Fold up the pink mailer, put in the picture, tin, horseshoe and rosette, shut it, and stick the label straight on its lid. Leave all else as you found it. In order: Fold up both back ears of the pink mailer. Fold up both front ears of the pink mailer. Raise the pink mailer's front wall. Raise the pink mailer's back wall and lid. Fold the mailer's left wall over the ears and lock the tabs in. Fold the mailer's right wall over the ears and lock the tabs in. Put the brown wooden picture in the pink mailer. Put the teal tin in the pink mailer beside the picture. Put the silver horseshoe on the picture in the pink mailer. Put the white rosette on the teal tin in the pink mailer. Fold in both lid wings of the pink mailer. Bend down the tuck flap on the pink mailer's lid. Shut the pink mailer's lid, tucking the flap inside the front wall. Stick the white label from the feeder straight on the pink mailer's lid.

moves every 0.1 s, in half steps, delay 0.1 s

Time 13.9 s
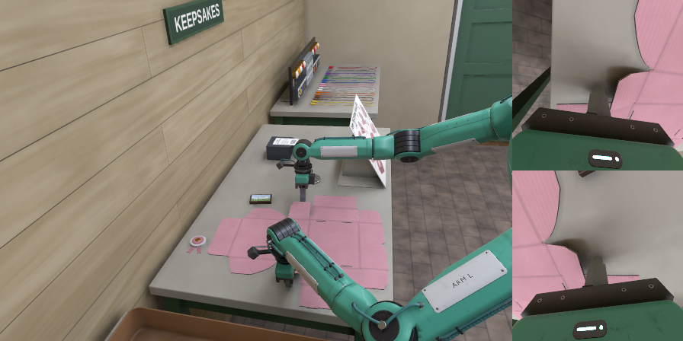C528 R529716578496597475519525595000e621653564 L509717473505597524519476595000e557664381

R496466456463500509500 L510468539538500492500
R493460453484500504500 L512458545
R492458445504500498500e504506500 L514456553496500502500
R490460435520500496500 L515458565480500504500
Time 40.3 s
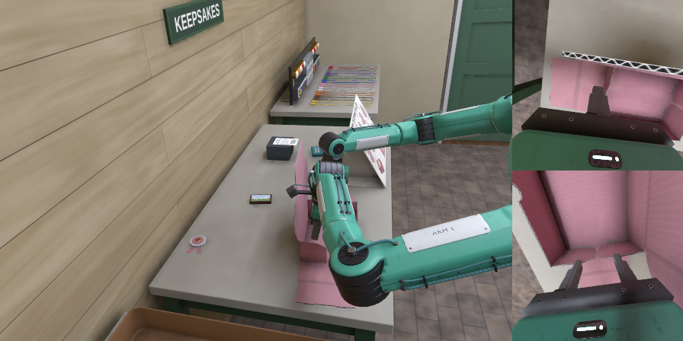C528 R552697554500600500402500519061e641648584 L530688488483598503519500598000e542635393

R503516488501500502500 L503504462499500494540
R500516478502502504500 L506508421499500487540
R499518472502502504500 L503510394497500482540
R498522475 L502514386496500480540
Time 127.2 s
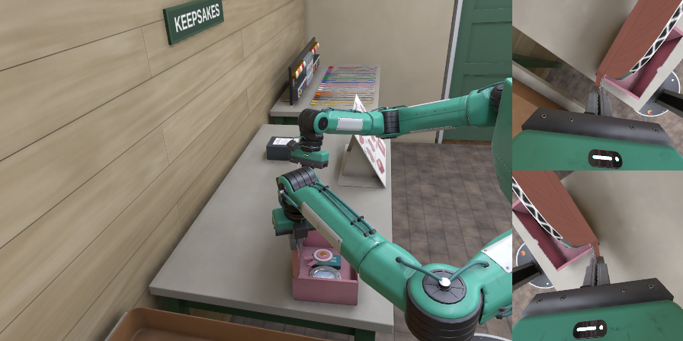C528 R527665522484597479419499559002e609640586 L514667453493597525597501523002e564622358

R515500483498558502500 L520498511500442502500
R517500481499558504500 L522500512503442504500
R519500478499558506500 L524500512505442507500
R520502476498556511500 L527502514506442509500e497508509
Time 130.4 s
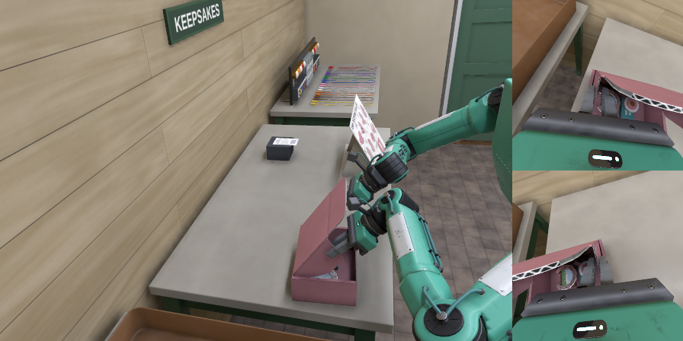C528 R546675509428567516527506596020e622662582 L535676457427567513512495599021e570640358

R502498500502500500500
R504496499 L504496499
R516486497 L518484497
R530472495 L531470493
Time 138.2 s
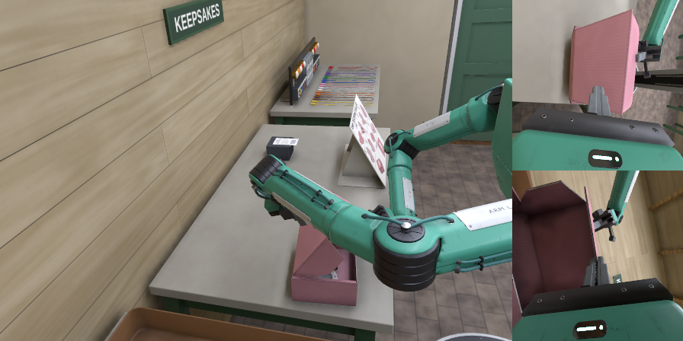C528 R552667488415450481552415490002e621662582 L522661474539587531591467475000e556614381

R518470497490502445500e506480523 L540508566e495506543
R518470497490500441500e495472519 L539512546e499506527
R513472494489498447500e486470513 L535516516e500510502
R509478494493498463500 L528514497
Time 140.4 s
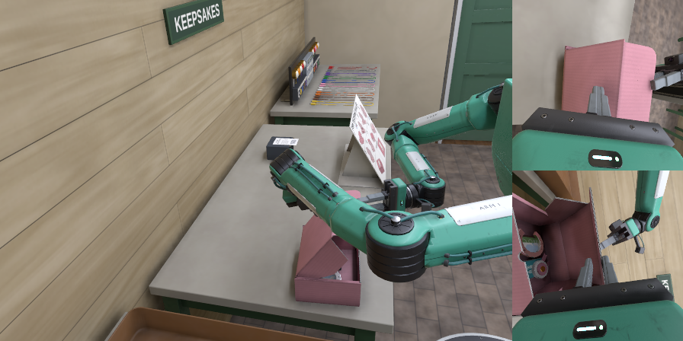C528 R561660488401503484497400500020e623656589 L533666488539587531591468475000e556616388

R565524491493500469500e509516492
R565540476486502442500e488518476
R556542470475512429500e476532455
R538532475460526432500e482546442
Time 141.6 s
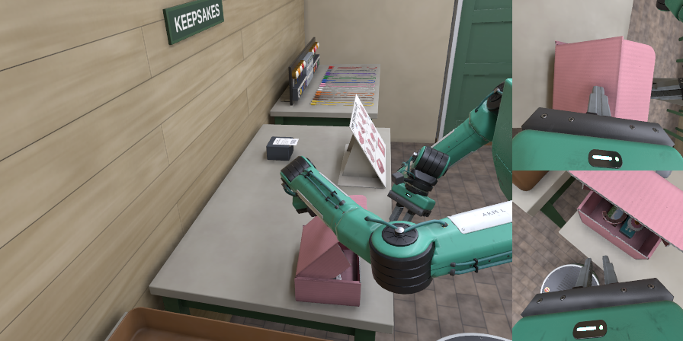C528 R583678477459590483450493586020e626682560 L540671486539587531591468475000e556619384

R490514502502574463500e411426501 L525522494
R490512504502570465500e419420510 L524522496
R491510506501562469500e444438508 L522520496
R494506503500546478500e470464501 L518516497
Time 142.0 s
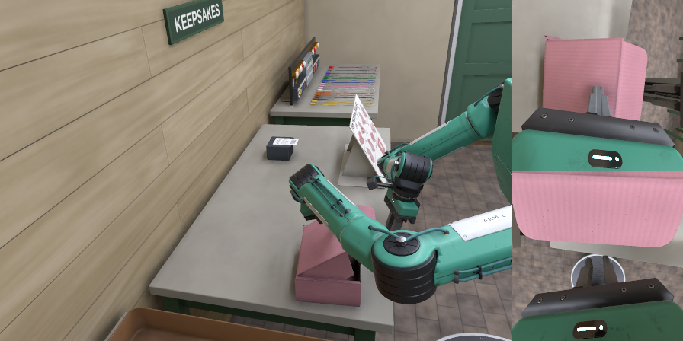C528 R580681477481598499501501600020e609669559 L545676485539587531591468475000e557622382

R498504500500528488500e484480501 L514510498
hold
R502498502500502498500
hold
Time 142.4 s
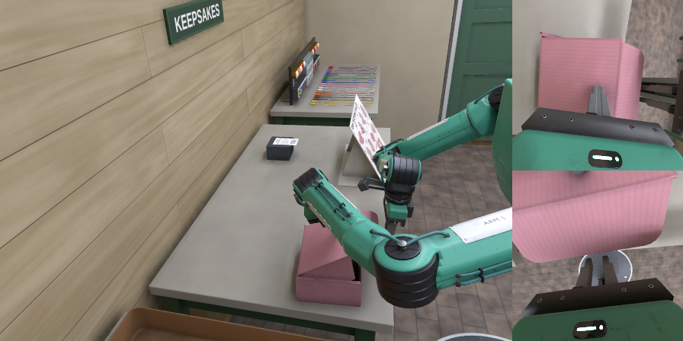C528 R580682477489599502519500598020e605664559 L547678485539587531591468475000e558623380

hold
R488498502501500504500e490480512
R474500504501500506500e481460522
R471514507502500510500e484458525
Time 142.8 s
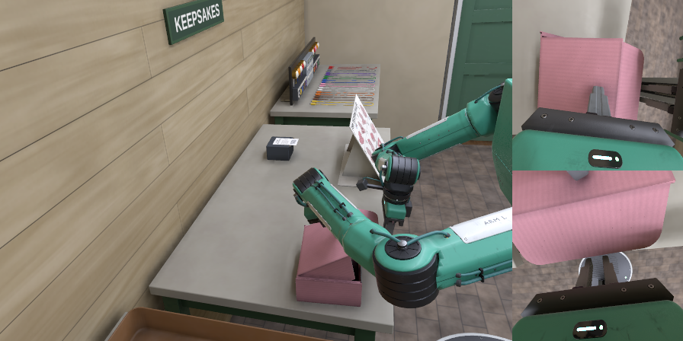C528 R578682478488599502519500598020e604662560 L547678485539587531591468475000e558623381

R473530507502500514500e488464526
R469532507503500518500e490464526
R461524509504500522500e489464520
R455514510504500522500e493474516
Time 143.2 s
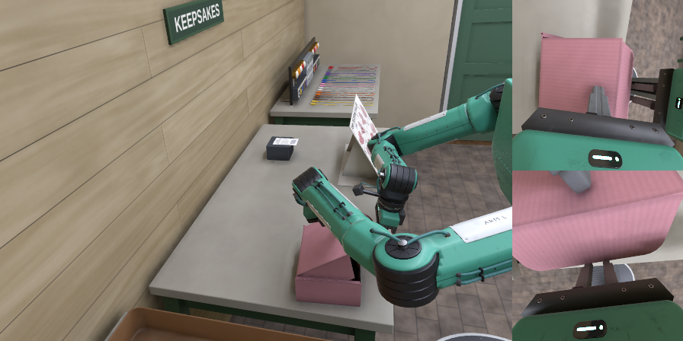C528 R571688479478597504518500598020e601654565 L546678485539587531592468475000e558623381

R451504511504500522500e495484509
R449496511503500518500e495488507
R453492510503500516500e495488505
R469490507 L522526496
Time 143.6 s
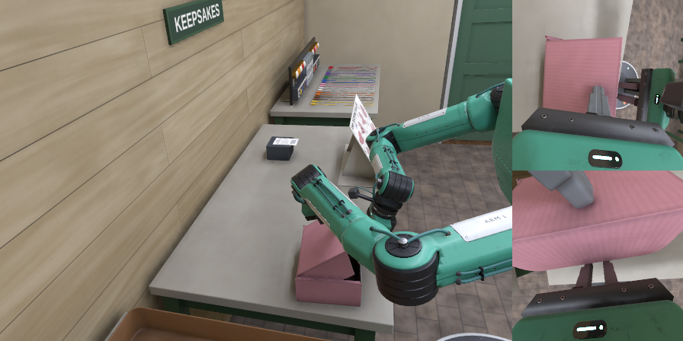C528 R563692480467594506518500598020e600651567 L545676485538587532592469475000e558622380

R486490502 L528536495498502498500
R496490501 L530542495
R500488498 L526542496
R506494499 L518534497
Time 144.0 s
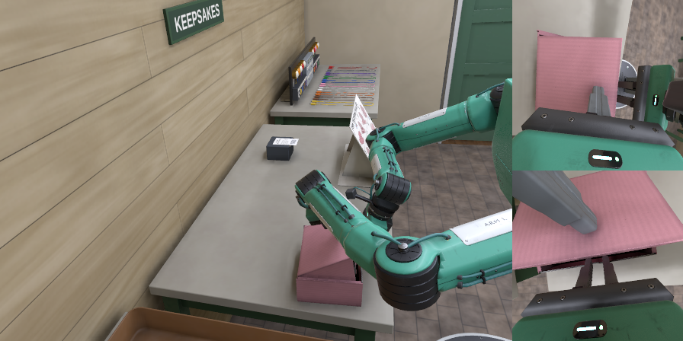C528 R561692481464593507518500598020e600651568 L548680484539587531592468475000e558624380

R510498498 L516530497
L510518498
L506506499
hold
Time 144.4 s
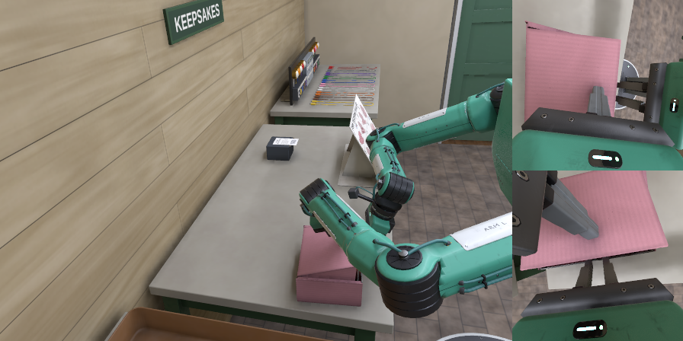C528 R562692481464593507518500598020e600651568 L551686484539587531591468475000e559628379

hold
R514486502
R527472503 L504502499e499498504
R533470504 L508518499e501506504
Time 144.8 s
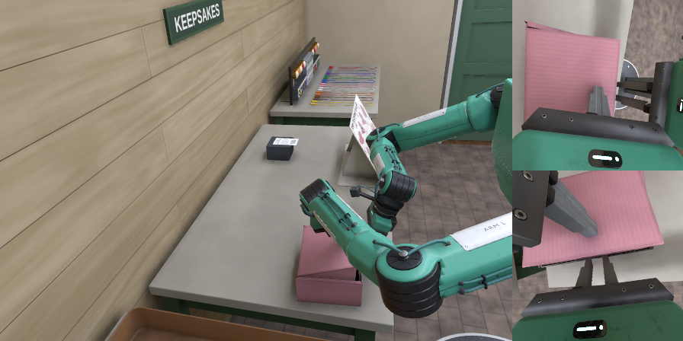C528 R564690481464593507518500598020e600651568 L551686484539587531591468475000e559628379

R533474504 L510536498e503518506
R521484502 L510544498e505524505
R506494501 L508538499e505522505
L506530499e503516506
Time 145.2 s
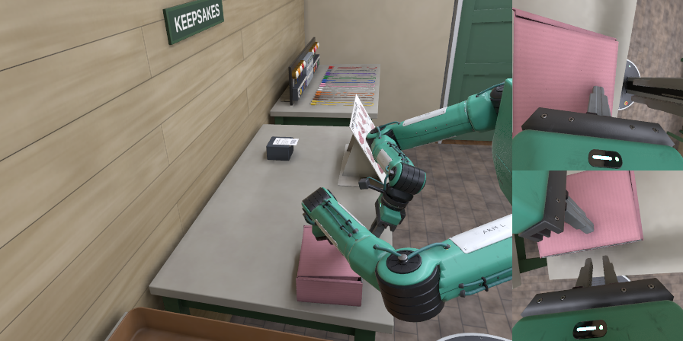C528 R569686482463593507518500598020e601650569 L552693484539587531591468475000e560630379

L504522499
L504512499
hold
hold
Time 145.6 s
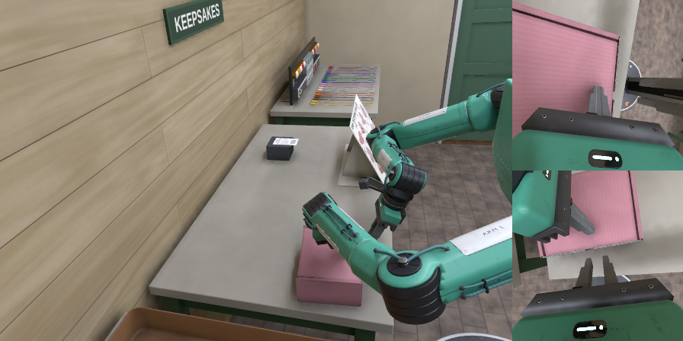C528 R569686482463593507518500598020e601650569 L552696484539587531591468475000e560632379

hold
R486480515510488510500 L504492499
R470460528522474521500 L504470497
R458442540531462529500 L496444489498500502500
R449430547538454534500e489412541 L487432470497498509500
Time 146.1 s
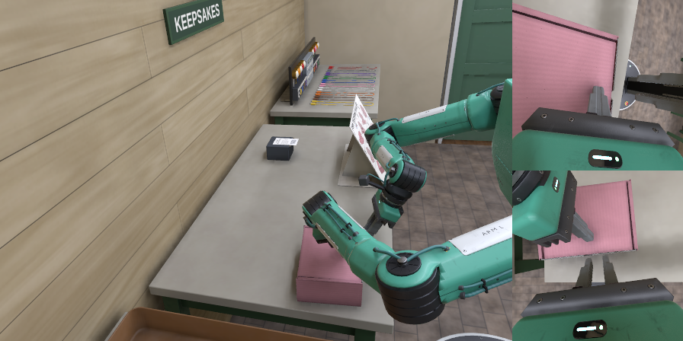C528 R566683484458590510512495599020e599645571 L552695484539587531591468475000e560631379

R444424552543448537500e501406551 L472454442495498515500
R441422555545446539500e517410562 L455482415492498522500
R441424555543446539500e534416569 L449496403492496524500
R439422555544446541500e550420577 L446498402492496526500
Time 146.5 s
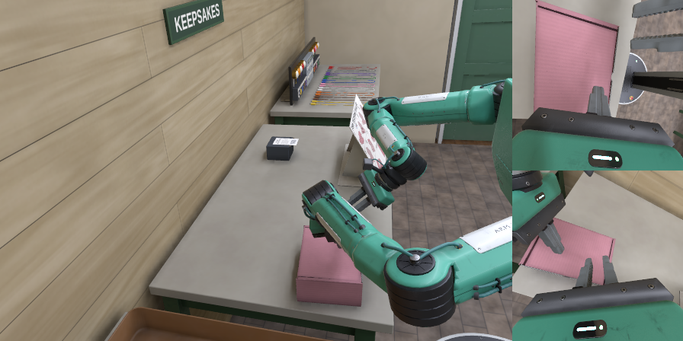C528 R553666496428568513478460589020e599626582 L546685472529592528595477477000e560623369

R441422555544446541500e564430576 L451498407492498524500
R441420557546444541500e578436576 L454498413492498522500
R443424555545446539500e586446572 L461498430493496519500
R441424557543446539500e591454565 L470498444495498515500
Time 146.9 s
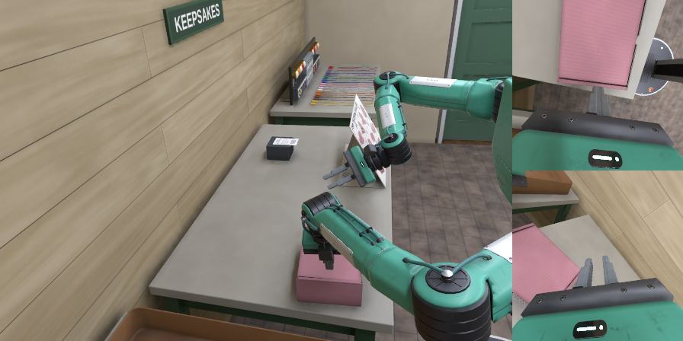C528 R539649508409540497465425556020e613609598 L534684451511597523598493481000e566617354

R445426554541448537500e584464552 L485498470495500509500
R448430552539450536500e569474537 L496498490
R456444540531458529500
R467456530524468522500
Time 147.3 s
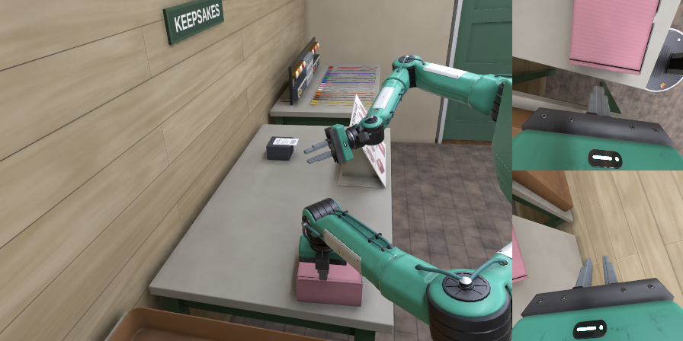C528 R526632520406518470476404516020e631600610 L530684443503598520598500482000e568616349

R484476515514482512500
hold
hold
hold
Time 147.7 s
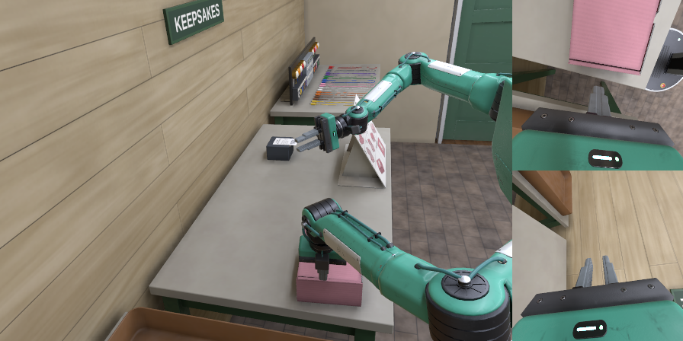C528 R521627525410513457485401500020e636599612 L530684443504598520598500482000e568616349

hold
hold
hold
R502498498
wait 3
B500498500
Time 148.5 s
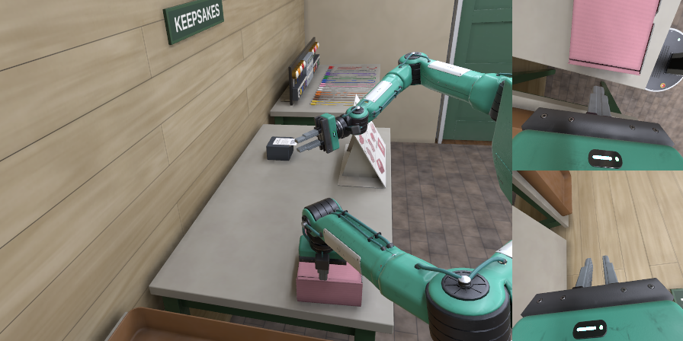C528 R521627525410513458485401501020e636599612 L530684443504598520598500482000e568616349

B501494500
B502488500
B503481500
B504474500
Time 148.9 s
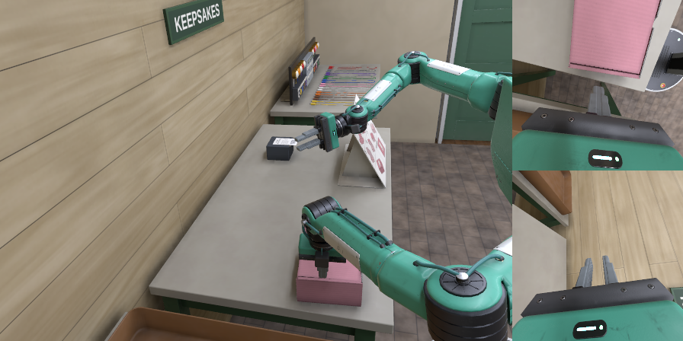C528 R521627528410513458485401500020e636599615 L530684446504598521598500482000e568616352

B505467500
B506461500
B506456500
B507452500
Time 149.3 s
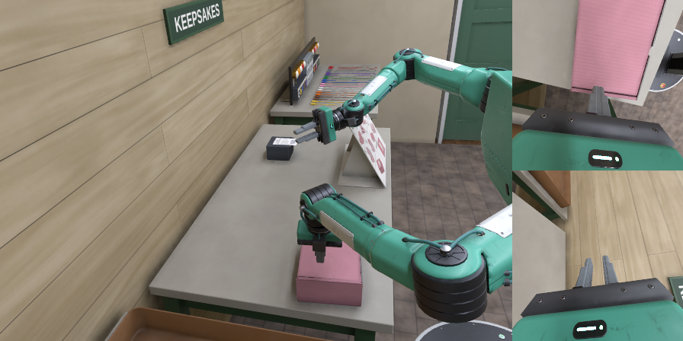C528 R522627544410513458485401500020e636599629 L530684462504598520598500482000e568616366

B508448500
B509442500
R502500502 B509438500
B509435500
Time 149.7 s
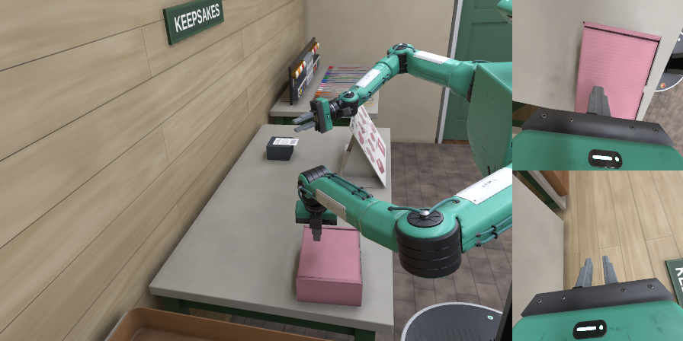C528 R522627568410513458485401500020e637599653 L531684487504598520598500482000e569616389

B510433500
B510431499
B510431499
B511429500
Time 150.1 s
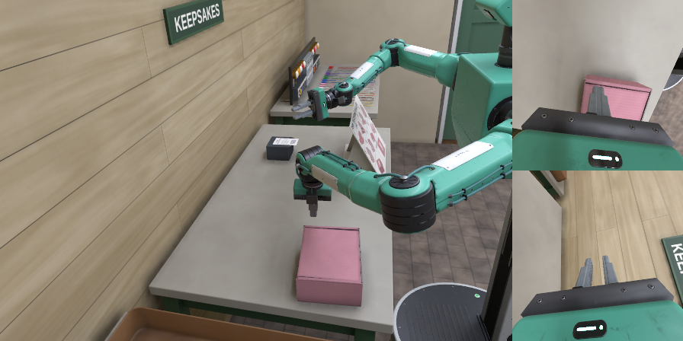C528 R523627599410513458485401501020e638599682 L532684518504598520598500482000e570616419

B511429500
B510430500
B510431500
B510434500
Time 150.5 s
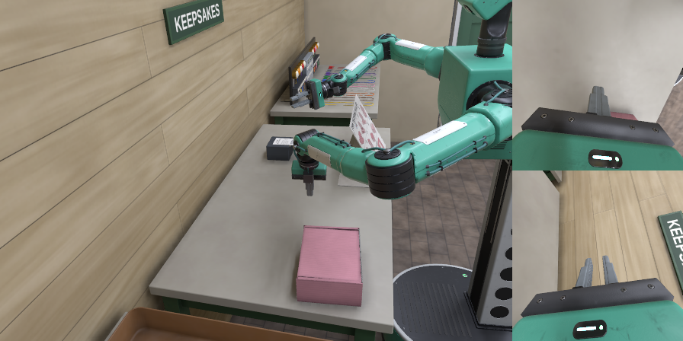C528 R524627627410513458485401501020e639599714 L533684545504598520598500482000e571616451

B509437500
B509440500
B509443500
B508448500
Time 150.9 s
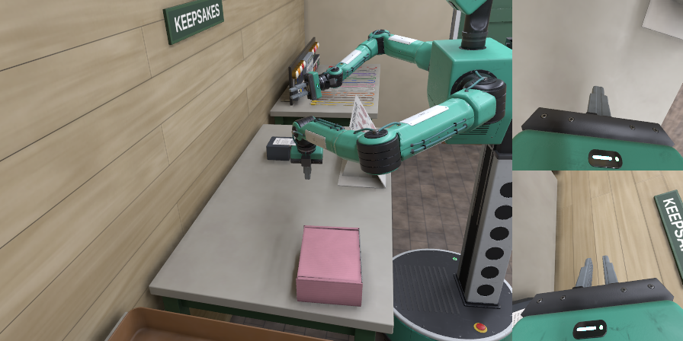C528 R525627659410513458485401501020e639599743 L534684577503598520598500482000e571616480

B507452500
B506457500
B505462499
B505469500
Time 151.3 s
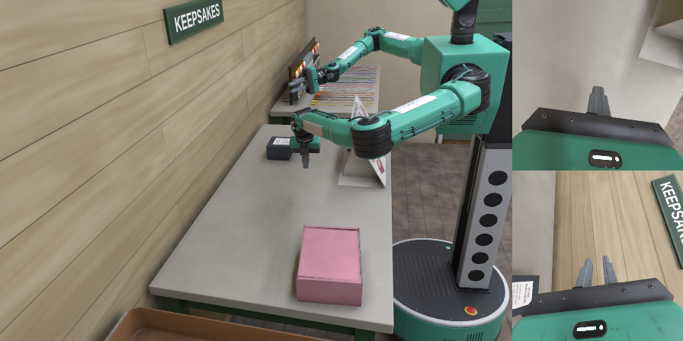C528 R526627678410513458485401501020e640599765 L534684596504598520598500482000e572616501

B504476500
B503481500
B502488500
B501495500
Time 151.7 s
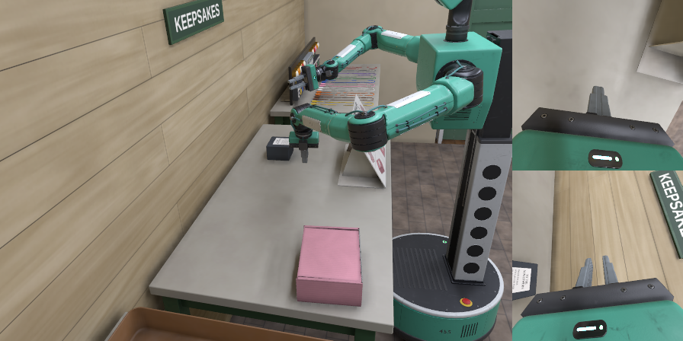C528 R526627690410513458485401501020e640599777 L534684609504598520598500482000e572616513

hold
hold
R506522509500498502500
R510550525499494506500
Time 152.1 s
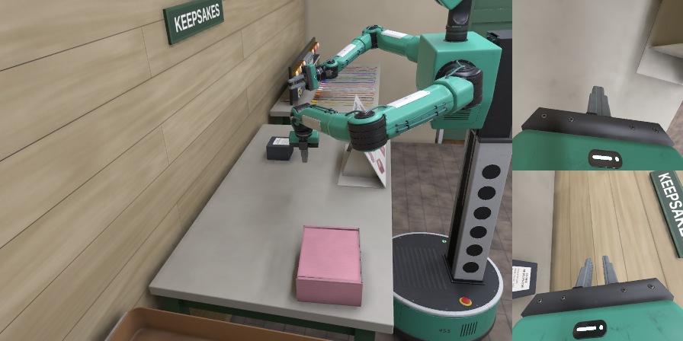C528 R526627690410513457486401500020e640599778 L534684609504598520598500482000e572616515

R514570532499492508500e528578509
R516582536499492508500e532578507
R521584529499492506500e533574504
R523584524501492506500e533574500
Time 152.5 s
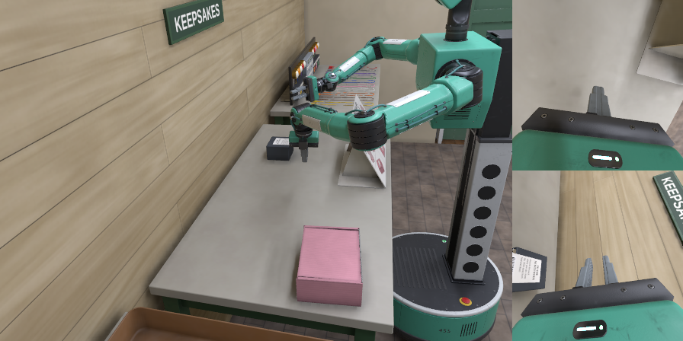C528 R529644698412508453491400501020e647614780 L534684609504598520598500482000e572615515

R527584517501494506500
R538592509
R547596500500502498500e525552493
R551586489501508494500
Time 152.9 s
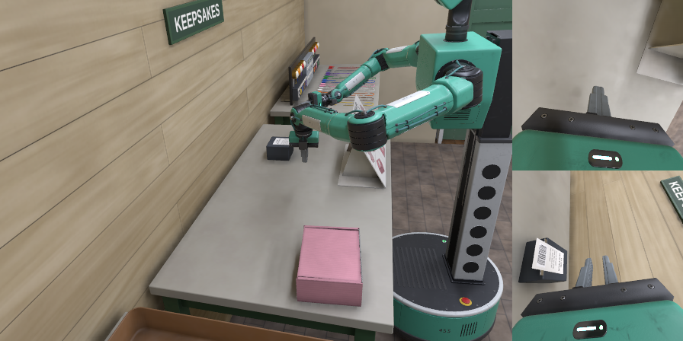C528 R535664701414505450493400501020e655629780 L534684609504598520598500482000e572616515

R548570483502512489500
R538552483502510489500
R524534488501506494500
R513516494
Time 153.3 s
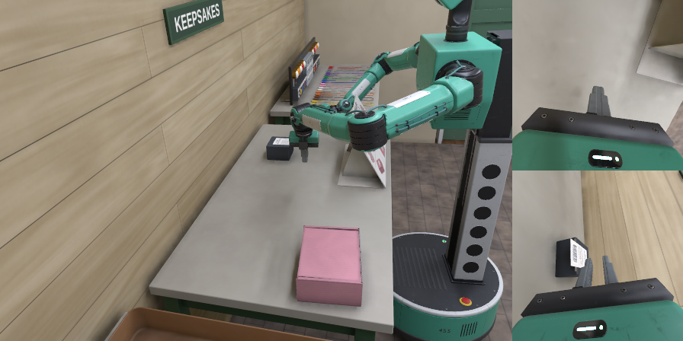C528 R543677699411511456487401501020e658635779 L535684609504598520598500482000e572616515

hold
hold
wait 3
R500496500
hold
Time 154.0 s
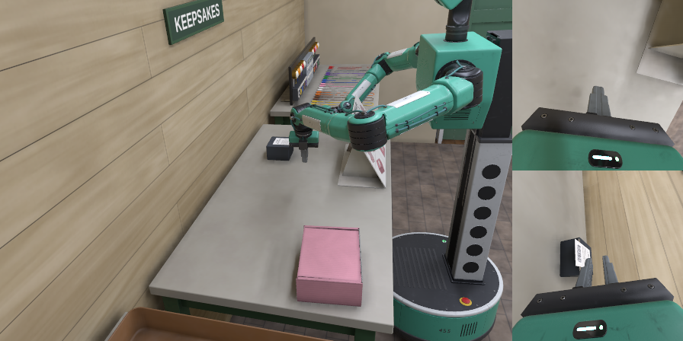C528 R545680698411512457486401501020e658635779 L534684609504598520598500482000e572616515

hold
R498518498500502500503
R494538499
R489552498
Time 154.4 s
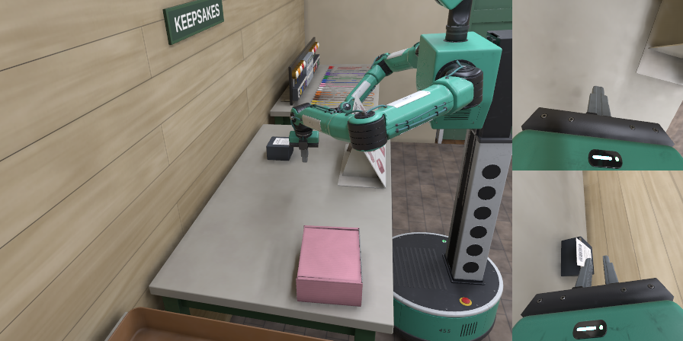C528 R544682699410512458486401501023e658636779 L535684609504598520598500482000e572616515

R486556499e476530482
R474548490e466528478
R460532483502500500500
R462518480
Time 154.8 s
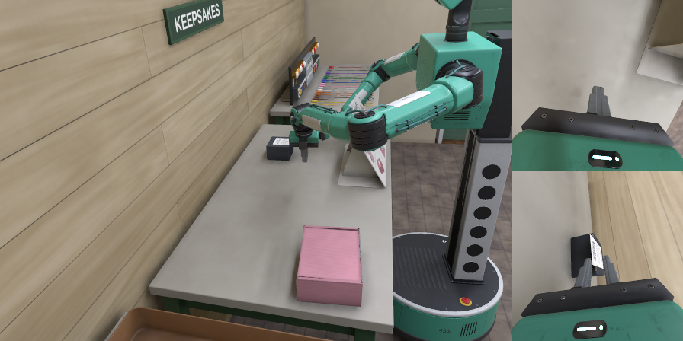C528 R539694697410512458486401501023e653643775 L534684609503598520598500482000e572616515

R469506483
R473502486
R478502488
R488500492
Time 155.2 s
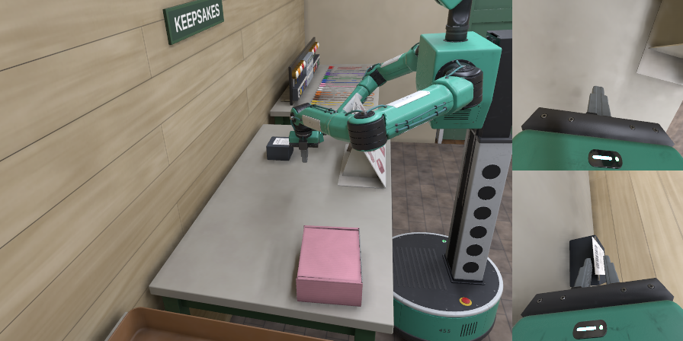C528 R531696694410513458486401500023e646647771 L534684609504598520598500482000e572616515

hold
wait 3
R502498500
R502498502
hold
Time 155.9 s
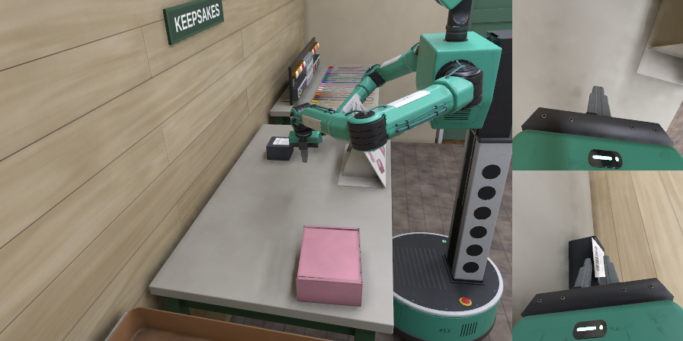C528 R530696693410513458486401500023e645647770 L534684609504598520598500482000e572616515

hold
hold
R502498498500500500477
hold
hold
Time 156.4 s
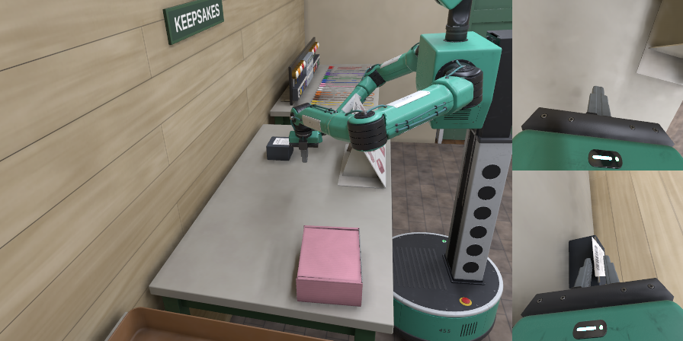C528 R530696694410513458486401500022e645647770 L534684609504598520598500482000e572616515

R502498500
hold
hold
hold
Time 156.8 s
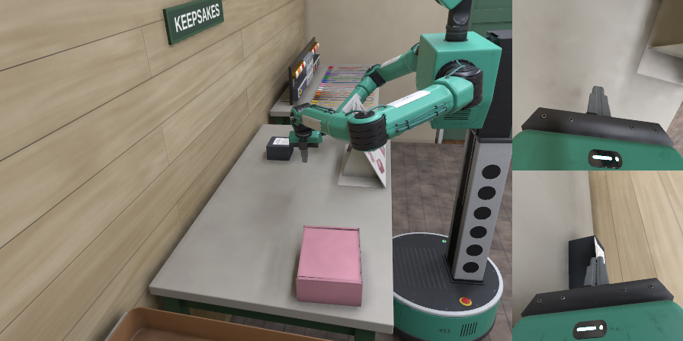C528 R530696693410512458486401501000e645648770 L534684609504598520598500482000e572616515

hold
R506492499
R513482496
R523468494
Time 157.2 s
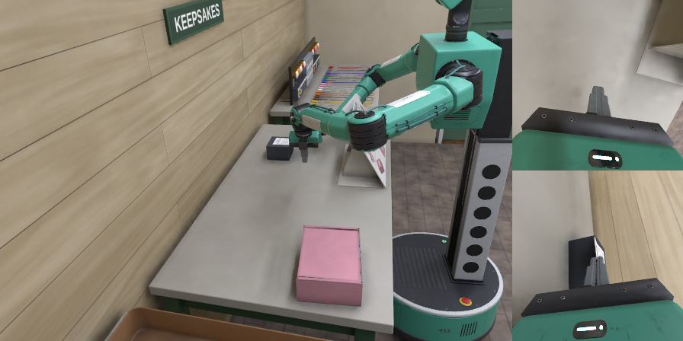C528 R530695693410512458486401501000e645647770 L534684609504598520598500482000e572616515

R529454493
R529444493500498500500
R527436493
R515432503501492504500e514464520
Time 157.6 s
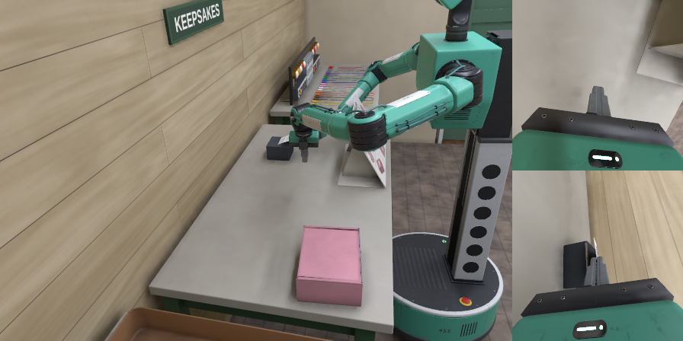C528 R535688692410513458485401500000e649642774 L535684609504598520598500482000e572616515

R495426517501484508500e517474515
R478420526502480510500e518486511
R470408526501486508500e508480509
R467398522501492504500e497470509
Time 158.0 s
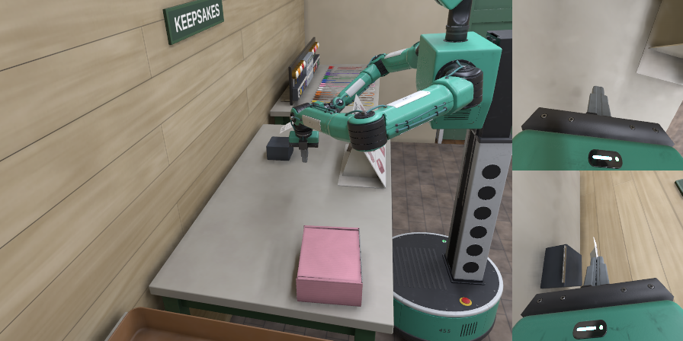C528 R535670695415509448490400498000e653636778 L534684609504598520598500482000e572616515

R479406506500498502500
R491428494500504500500
R496440487498506498500
R498442486500506498500e478448502
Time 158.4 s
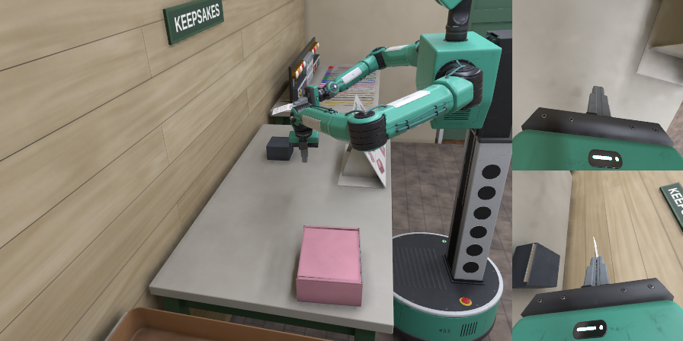C528 R530652698416508447492400498000e651625780 L534684609504598520598500482000e572616515

R503434481500504498500e482446501
R513414469e482428501
R518414464500502498500e482424499
R519430468500504498500
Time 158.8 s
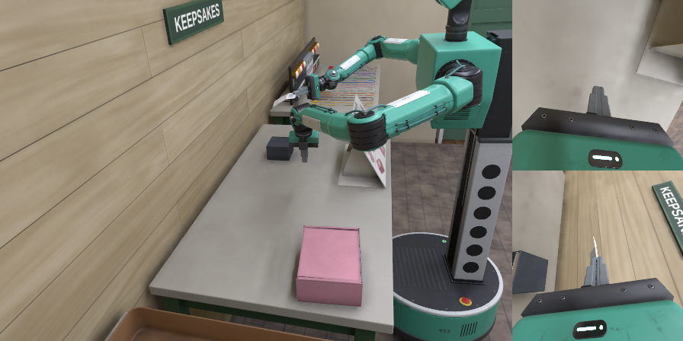C528 R530639694414509449490400499000e648611781 L534684609504598520598500482000e572616515

R513458481
R507482493
hold
hold
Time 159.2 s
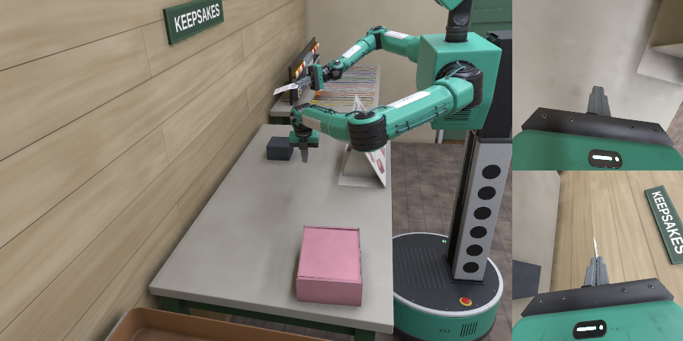C528 R534627689414510451489401499000e646601780 L535684609504598520598500482000e572616515

hold
B500501500
B499506500
B498513500
